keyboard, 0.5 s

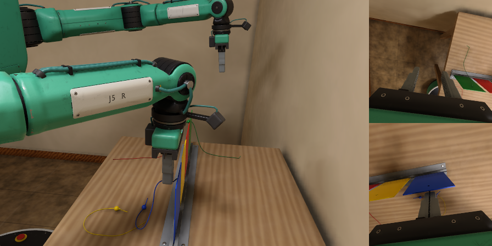R -22 328 493, -1 100 0, -10 0 -99, 1. L 148 199 1041, 10 100 -1, -10 0 -99, 50. Camera 465, 2 38 92, 100 -4 0

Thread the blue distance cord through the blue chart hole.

R> d8 f3 s1 z2
